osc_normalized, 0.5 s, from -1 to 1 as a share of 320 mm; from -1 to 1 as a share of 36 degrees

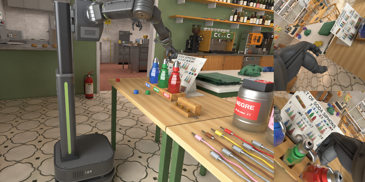R 558 -275 984, 0 0 -100, 99 17 0, 0, tips 17 37 67, 15 39 104, 5 36 62, -9 34 56, -19 32 50. L 544 300 1204, 0 -1 -100, -90 44 0, 44, tips 13 -11 104, 20 -68 106, 6 -67 105, -9 -34 56, -18 -33 50. Base. Camera -159 -1330 1123, 40 88 -28, 92 -40 5

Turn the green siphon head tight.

[-0.142, 0.099, -0.003, 0.000, 0.000, 0.000, 1.00, 0.000, 0.000, 0.000, 0.000, 0.004, 0.000, 0.000, 0.000, 0.000, 0.000, 0.000, 0.000, 0.000, 0.000, 0.000, 0.000, -0.001, 0.000, 0.000, 0.000, 0.000, -0.10, 0.000, 0.000, 0.000, 0.000, 0.000, 0.000, 0.000, 0.000, 0.000, 0.000, 0.000, 0.000, 0.000, 0.000, 0.000, 0.000, 0.000, 0.000]
